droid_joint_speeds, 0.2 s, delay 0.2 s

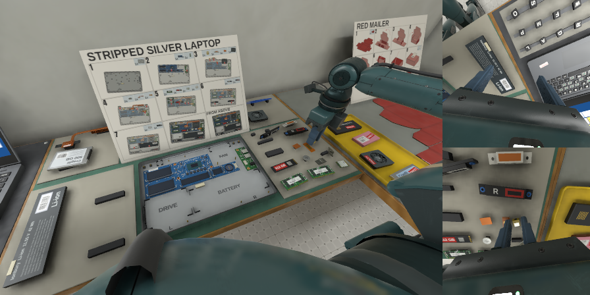R joints 80 84 -82 105 88 -88 5, 390 -445 24, 0 -1 -100, 29 -96 1, 21. L joints 108 80 -97 117 -82 98 0, 369 368 110, 0 0 -100, 60 80 0, 92. Torso joints 259. Base. Head -20 46. Camera 105 -27 406, 66 -24 -72, -34 -94 0

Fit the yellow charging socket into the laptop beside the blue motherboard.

[0.00, 0.00, 0.00, 0.00, 0.00, 0.00, 0.00, 1.00, 0.00, 0.00, 0.00, 0.00, 0.00, 0.00, 0.00, 0.16, 0.000, 0.000, 0.000, 0.00, 0.00, 0.00]
